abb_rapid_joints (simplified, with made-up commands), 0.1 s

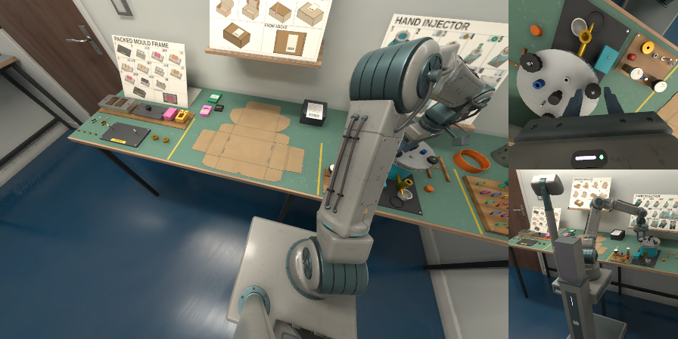R joints -13 38 -61 97 36 67 90, 505 -249 147, 1 0 -100, -53 85 0, 40. Torso joints 464. Base. Camera -10 168 635, 51 14 -85, 26 -97 0
MoveAbsJ [-13.0,37.6,-61.4,97.1,35.8,67.0,89.9], v10, fine, tool0;
g_MoveTo 40.1;
Set_torso [463.7];
Set_base [0.0,0.0,0.0];

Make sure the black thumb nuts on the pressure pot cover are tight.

MoveAbsJ [-12.6,38.3,-60.6,97.9,36.5,65.6,89.4], v100, fine, tool0;
Set_base [0.1,0.0,0.0];
